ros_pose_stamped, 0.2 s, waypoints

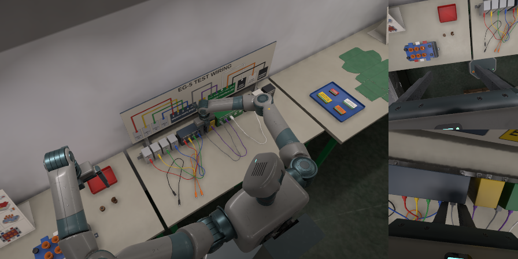R 704 -150 54, 0 0 -100, -1 -100 0, 26. L 428 551 542, 0 0 -100, 0 -100 0, 128. Base. Camera -138 386 1513, 50 -28 -82, -53 -85 -4
right_pose: {position: {x: 0.7045, y: -0.1504, z: 0.0544}, orientation: {x: 1.000, y: -0.005, z: -0.002, w: 0.001}}
right_gripper: {position: 0.0257}
left_pose: {position: {x: 0.4277, y: 0.5514, z: 0.5423}, orientation: {x: 1.000, y: 0.001, z: -0.001, w: 0.001}}
left_gripper: {position: 0.1280}
base: {forward: 0.0000, left: 0.0000, turn_left: 0.000}

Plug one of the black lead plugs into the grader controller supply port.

right_pose: {position: {x: 0.6835, y: -0.1470, z: 0.0802}, orientation: {x: 1.000, y: 0.006, z: -0.002, w: 0.001}}
left_pose: {position: {x: 0.4278, y: 0.5514, z: 0.5422}, orientation: {x: 1.000, y: 0.001, z: -0.001, w: 0.000}}
